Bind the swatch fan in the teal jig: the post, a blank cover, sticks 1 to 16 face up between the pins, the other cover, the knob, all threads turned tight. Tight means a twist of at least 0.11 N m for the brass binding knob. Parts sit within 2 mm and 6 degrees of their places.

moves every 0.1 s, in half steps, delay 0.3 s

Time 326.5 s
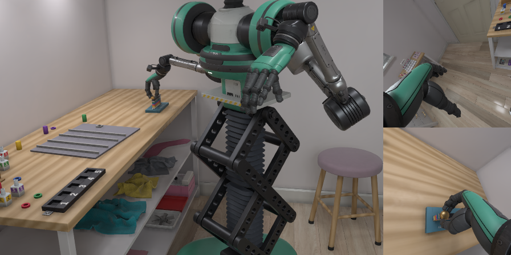C518 R445623766501600500421501561024t515528624i524565625m507567625r490541556l478541551e527577696 L539561479499600501579500561096t515512623i521394624m504394625r487393622l472396602e603578518

R498498500500390500500t500503500i500497500m500496500r500499510l501498509
R498498502500394500500t500504500i500496500
R498498502500404500500m500495500
R498498500500436500500t501502500i499500500m499500500
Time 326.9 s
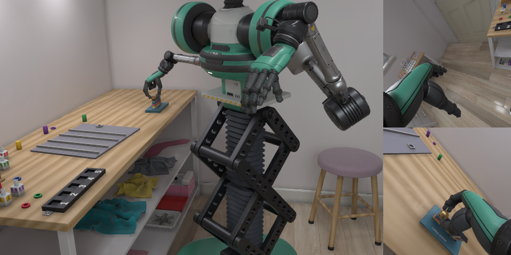C518 R445623766501600501401501489026t515527624i524567625m507568625r490541557l478541552e518569706 L538561479499600501579500561096t515512623i521394624m504394625r487393622l472396602e603578518

Rt501506498i499498499m499498499r500501498l500500498
R504502500500524498500t501510497i499496499m499497498r500500497
R504502500500566500500l501500497
R504502500500594500500i500494499m500496499r500500497l501500497
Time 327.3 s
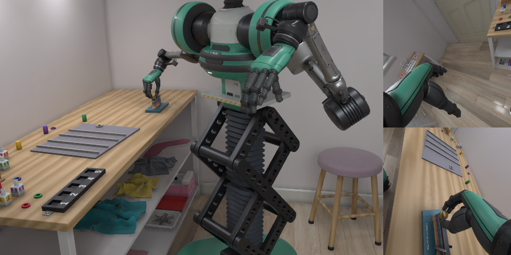C518 R445622766499600500428500430020t515529624i524564625m507564625r490540566l479539560e497558714 L538561479499600501579500561096t515512623i521394624m504394625r487393622l472396602e603578518

R502502500500606500500r500500497
R500502498500612502500l500500498
R500502496500612502500t502508498r500500497l500500498e569552436
R500502498500610502500e541554436
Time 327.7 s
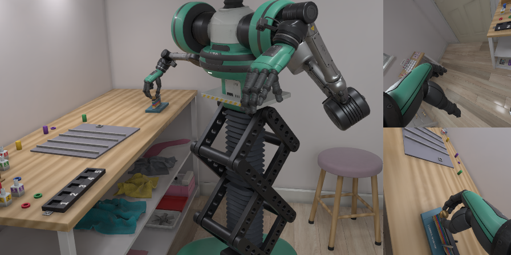C518 R445623766501600500408501462017t514532623i524564625m506563624r490540563l479539556e511565710 L538561479499600501579500561096t515512623i521394624m504394625r487393622l472396602e603578518

R498502498500610502500r499500497l500501498
R498502498502610500500
R496502498502612500500
R498500500502602502500t501506499i499496499m500498499r500501499l500500499
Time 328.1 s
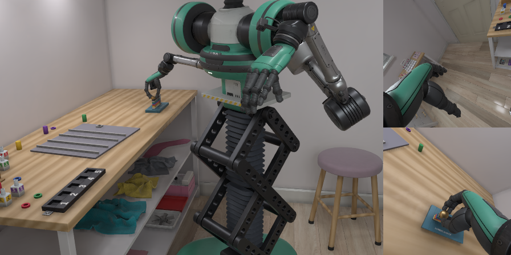C518 R445623766500600500408500540017t514531623i524564625m506563625r491540559l479539554e525575698 L538561478499600501579500561096t515512623i521394624m504394625r487393622l472396602e603578518

R498500500502562500500t500501500i500499500m500499500r501500500l500499500e467522491
R498500502500510500500t500499500i500501500m500501500r500500501l500500501
R500502502500450498500t501499500i500502500m500502500
R502500500500408498500t501498500i500503500m500503500
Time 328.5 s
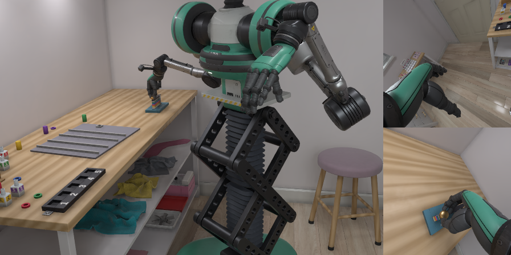C518 R445623766499600500463500593017t514531624i524564625m506563625r490540558l479540552e521585690 L538561478499600501579500561096t515512623i521394624m504394625r487393622l472396602e603578518

R502498502502394500500t500498500i500503500m500503500
R502496502500394502500
R500496502500396502500t500499500r500500501l501499501
R498496504500396502500t501498500m500501500r500500503l501499503
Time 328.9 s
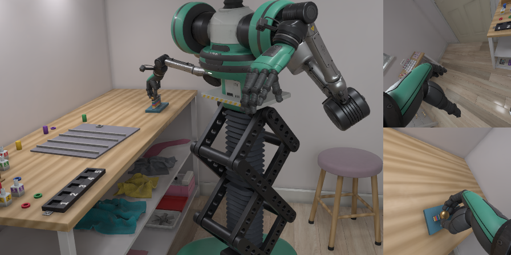C518 R445623765501600500440501580021t514529624i524566625m506565625r490540559l478540553e525580693 L538561479499600501579500561096t515512623i521394624m504394625r487393622l472396602e603578518

R498498504500392502500m500501500r500500504l501499504
R498498502500390502500t501501501i499498500m500500501r500500506l500500505
R498496500500392500500t500504501i499495500m500496501l500500504
R498498500500398500500
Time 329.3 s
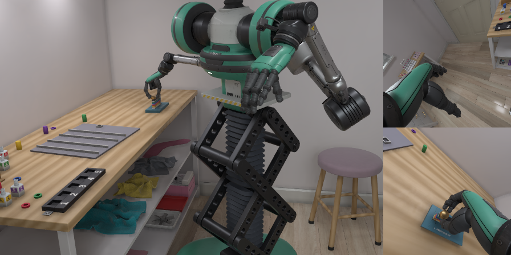C518 R445623766501600501401501516025t514527624i524568625m506567625r490540560l479539554e524570703 L538561479499600501579500561096t515512623i521394624m504394625r487393622l472396602e603578518

R500498500500420500500t500503499i500498499m500499499
R500498500500458500500t501506498i500497499m500498499r500500499l500500499
R502500500502504498500t501510497i500495499m500497498r500500497l501500497
R502502500502552498500t501510497
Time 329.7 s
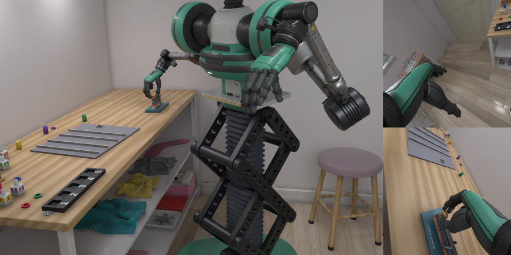C518 R445623766500600500419500442021t515529625i523565626m506564626r490540566l479539560e504561713 L538561479499600501579500561096t515512623i521394624m504394625r487393622l472396602e603578518

R504502500500584500500t501510497i499493498m500497498r500500497l501501497
R504502500500602502500t502509498m500497499r500500497l501500497
R502502500500612502500i498493498
R500502498500612502500r500500497l500500498e581544441
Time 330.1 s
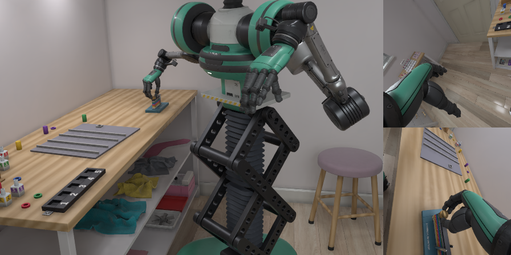C518 R445623766500600501420501440017t514532624i524565626m506563624r490540563l479539557e503561713 L538561479499600501579500561096t515512623i521394624m504394625r487393622l472396602e603578518

R498502498500606502500l500500498
R498502498500604502500r500501497l500500498e532536453
R498502498500604502500
R498500498500608502500t504509497l500501498
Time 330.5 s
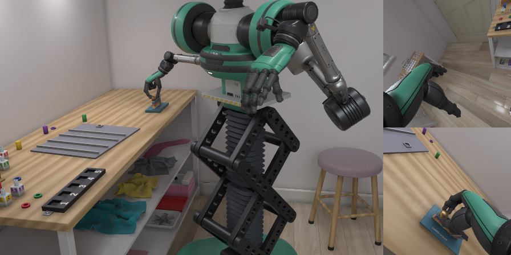C518 R445623766501600500401501513016t514532624i524564625m506562624r490540560l479539554e524570703 L538561478499600501579500561096t515512623i521394624m504394625r487393622l472396602e603578518

R496502498500612500500
R496500500502586500500r499501499
R498498500502542500500
Rt504509498r500501499l500501499
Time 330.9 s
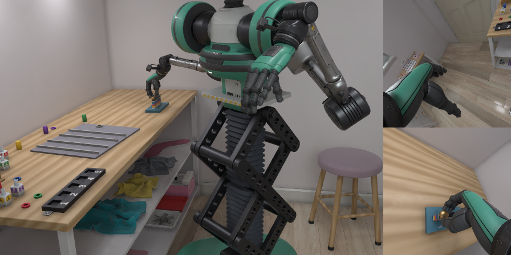C518 R445623766500600500438500578016t514532624i523564625m506562624r490541558l479540552e526578694 L538561479499600501579500561096t515512623i521394624m504394625r487393622l472396602e603578518

Rt503507499m500498500r500501499
Rt503505499i499495499m500499500l500501500
Rt501503499i500497499
R498500500t500500499i500501500m500500499r500499501l500499501
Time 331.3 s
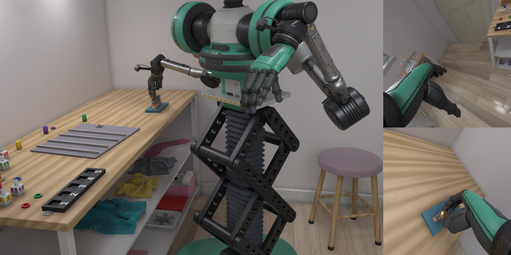C518 R445623766499600500473500596017t515532623i523564625m506562624r490541557l478541551e520583691 L538561479499600501579500561096t515512623i521394624m504394625r487393622l472396602e603578518

R498500500500472500500m500501500l500499500
R500500500500428498500t500499500i500502500m500502500
R504500502500400500500t500498500i500502500m500503500
R504498504500394502500t500498500i500502500m500503500e533448535
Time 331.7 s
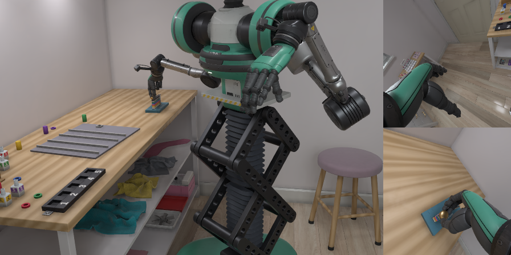C518 R445623766500600500470500595019t514530624i524565625m506562624r490541557l478541551e520583691 L538561479499600501579500561096t515512623i521394624m504394625r487393622l472396602e603578518

R502496504500396502500m500503500
R500498502500396500500t500499500r500500501l501500501
R500496502500394502500t500498501m500502501r500500502l501500503
R498498502500390502500r500499506l501499503
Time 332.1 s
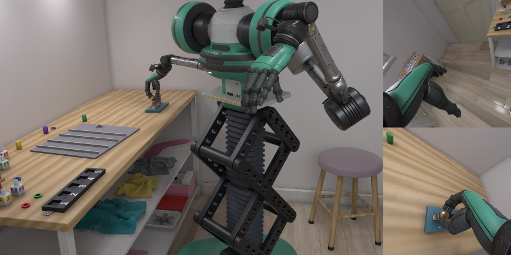C518 R445623766501600500416501554023t515528623i524568626m506565624r490541557l478541551e528575697 L539561479499600501579500561096t515512623i521394624m504394625r487393622l472396602e603578518

R498498502500390502500t501502501i500495500m500498501r500499508l501498507
R498498502500396500500t501505500i500494500m500496500
R500498500500404500500m500496500
R500498498500434500500t500503499i500499499m500500499
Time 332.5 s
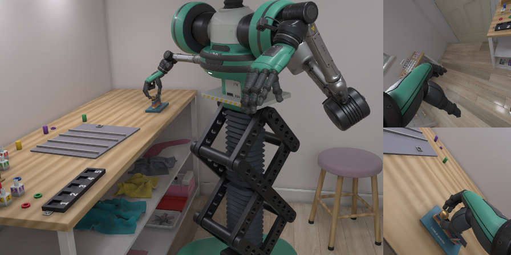C518 R445623766500600500402500478027t514526624i524568626m506568625r490540561l479540554e519567707 L538561479499600501579500561096t515512623i521394624m504394625r487393622l472396602e603578518

Rt500506498i499497498m500499499r500501498l500501499
R502500502502524498500t500510497i499496498m500497498r500500497l500500497
R502502502500566498500l501500497
R504500500500590500500m500495499r500500497l501501497
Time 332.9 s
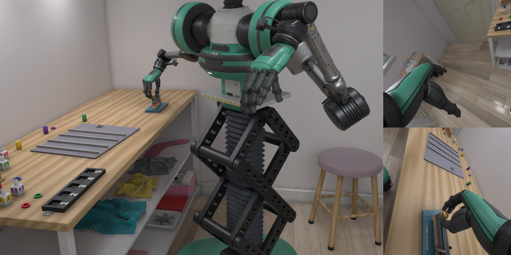C518 R445623766499600500430499429020t516530624i524564625m506565625r490540566l479539559e497558715 L538561479499600501579500561096t515512623i521394624m504394625r487393622l472396602e603578518

R502502498500604500500r500500497l501501497
R500502498500610502500
R500502498500606502500r500500497l500500498e573540444
R500502498500602502500
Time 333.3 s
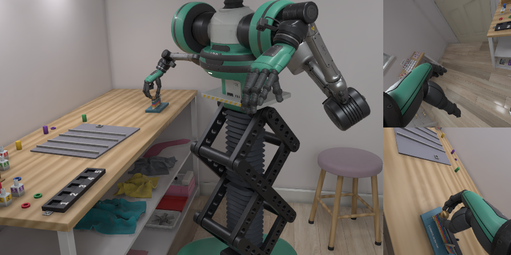C518 R445623766501600500405501469018t514531624i523563625m506565624r490540562l479539555e511564711 L539561479499600501579500561096t515512623i521394624m504394625r487393622l472396602e603578518

R498502500502602502500
R498502500502600500500t502509498r500501498l500501498e507538463
R498502498500604500500
R498500500500608502500t502508498
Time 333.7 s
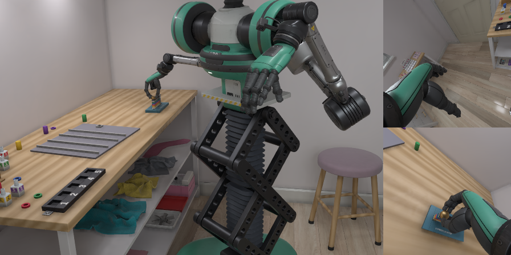C518 R445623766500600500410501544018t514531624i523563625m506564625r490540559l479540553e527571700 L538561478499600501579500561096t515512623i521394624m504394625r487393622l472396602e603578518

R498500500502582502500t501503499i500499500m500498499l500500501
R500500502502538500500t501500500i500501500m500500499r500499501
R500500502500478498500t501499500m500501500l500499501
R502500500500424498500t501498500i500502500m500502500
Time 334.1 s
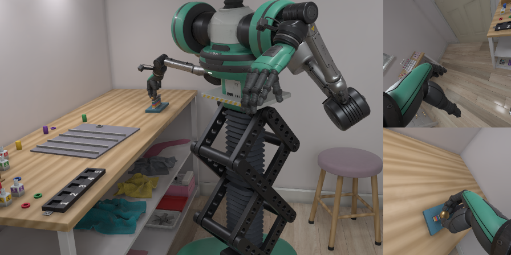C518 R445623766499600500464500593017t513532624i524563625m506565625r491541557l479541551e524581693 L538561478499600501579500561096t515512623i521394624m504394625r487393622l472396602e603578518

R504498500500398498500i500502500m500503500
R504498502502396500500t500498500m500502500
R500496504502398502500t500499500e503456538
R500496504500400502500
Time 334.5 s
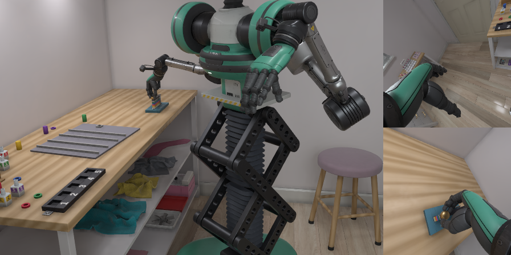C518 R445623765501600500441500581021t514529624i524565625m506566625r491540558l478540552e525579694 L538561479499600501579500561096t515512623i521394624m504394625r487393622l472396602e603578518

R498496502500400502500i500499500
R500498502500394500500
R500498502500390500500t501502501i500499501m500498501r499500508l500499507
R498498502500394500500t501503501i500497501m500496501
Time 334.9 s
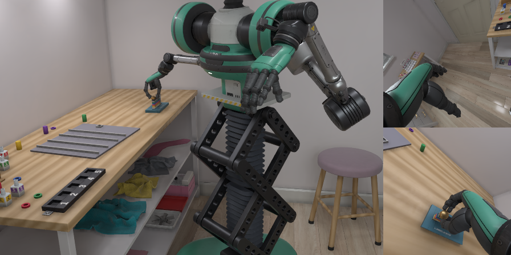C518 R445623766501600501402501519024t514528624i524566625m506568625r491540558l478540552e527570702 L538561479499600501579500561096t515512623i521394624m504394625r487393622l472396602e603578518

R498500500500402500500
R498498500500432500500t500502499i500499499m500500499
R500498500500470498500t500506498i499498499m500499499r500501499l501501499
R502500500500512498500t500509497i499497498m500498498r500500497l501501497
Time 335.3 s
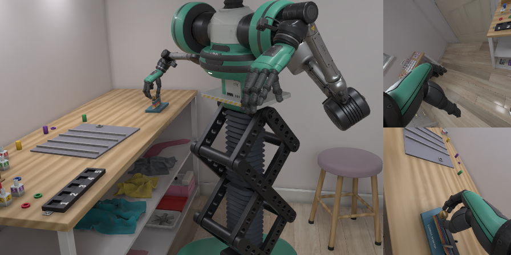C518 R445623766500600501416500445021t515530625i524565626m506565626r490540565l478539559e509562712 L538561479499600501579500561096t515512623i521394624m504394625r487393622l472396602e603578518

R502502500500548498500t501509498i499495499m500496499
R504502500500568500500t501509498r500500497l501500497
R502500500500572502500i500495499m500495499r500500497
R500500498500552502500m500494498l500500498
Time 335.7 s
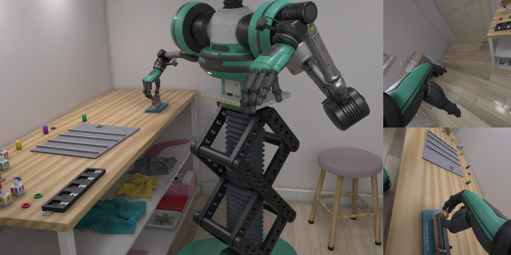C518 R445623766500600500424500435018t515532624i523564625m506565625r490540564l479540557e498558715 L538561479499600501579500561096t515512623i521394624m504394625r487393622l472396602e603578518

Rt503509498i499496499r500500497l500500498
R498502500500506500500t505509497l500500498
hold
Rr500501497l500501498
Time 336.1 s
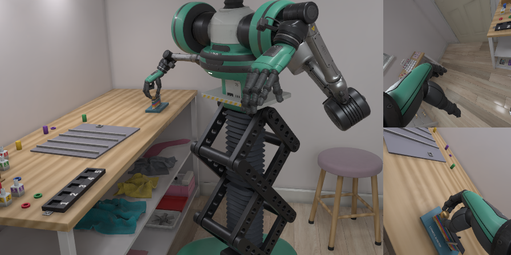C518 R445623766500600500404500472017t512532624i524562625m506565625r490540561l479540555e515565709 L539561478499600501579500561096t515512623i521394624m504394625r487393622l472396602e603578518

hold
hold
Rt504506499i499498500m500496499
R500500502500508500500t501501500i500499500m500499500r500500501
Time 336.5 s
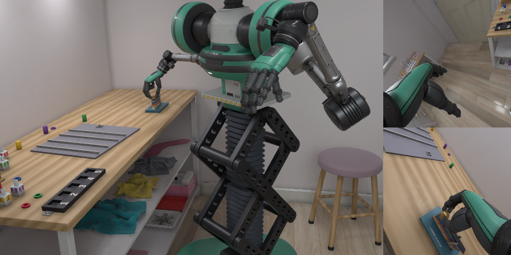C518 R445623766500600500404500473017t513532623i524563625m506565625r490540558l478540552e515565709 L538561479499600501579500561096t515512623i521394624m504394625r487393622l472396602e603578518

R500500502500534500500t500499500i500501500m500501500l500500501
R502502500500558500500t500499500i500502500m500502500
R502500500500546502500t500498500i500503500m500502500
Rt501498500i500502500m500503500
